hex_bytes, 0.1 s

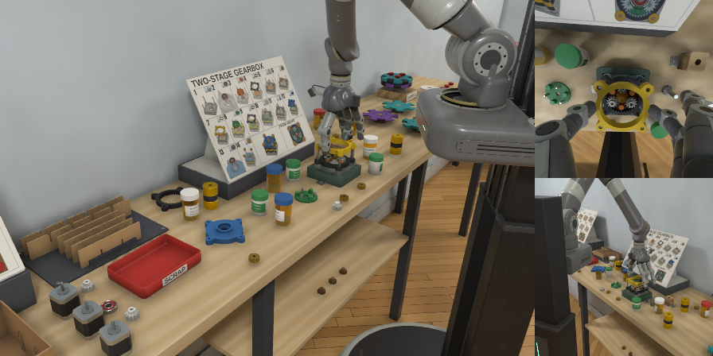R 216 533 1355, 2 100 1, 62 -2 78, 86, tips 0 -58 176, 30 100 175, 0 51 178, -30 95 176. Base. Camera 647, 1 44 90, 100 -1 0

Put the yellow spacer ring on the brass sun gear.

8037FD81C80080080088C800800800800800800800800800800800800800800800
